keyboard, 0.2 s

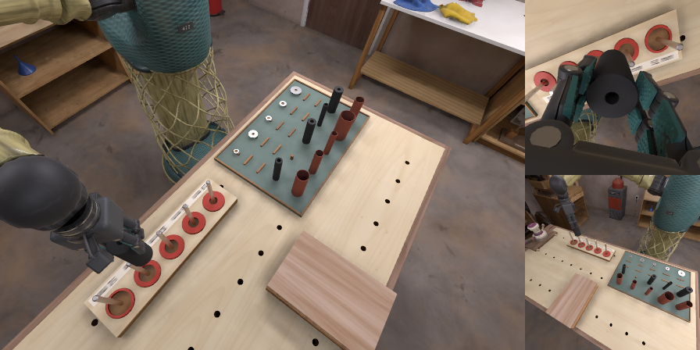R -256 516 142, 1 100 1, -96 2 -29, 48. Base. Camera 1697, 3 86 51, 100 -4 0

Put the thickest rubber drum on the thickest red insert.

> a33 r2 s34 e3 x9
